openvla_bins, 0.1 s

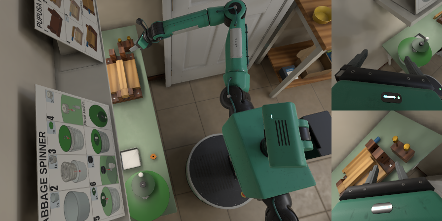R -181 -368 1261, -69 16 71, 32 -80 50, 50. L -63 502 739, -70 -4 71, 52 -71 47, 110. Base. Camera 1190, -2 -34 -94

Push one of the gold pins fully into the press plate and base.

130 116 133 133 119 117 116 128 128 128 128 128 128 255 128 128 128
